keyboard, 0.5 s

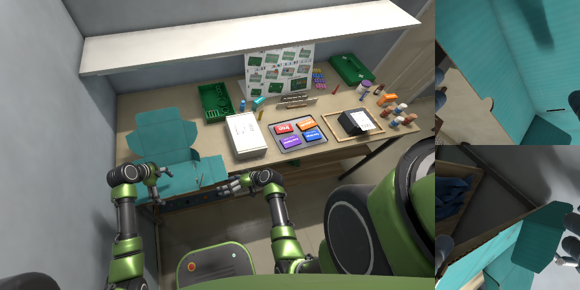R 29 884 330, -89 46 -7, -29 -66 -69, 98, tips 0 -58 145, 12 57 146, -12 57 146. L -220 830 296, 33 93 -15, 19 9 98, 111, tips 0 65 145, 12 -63 147, -12 -63 147. Base. Head -13 58. Camera 1707, 0 85 52, 100 0 0

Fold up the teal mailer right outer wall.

L> f20 x1
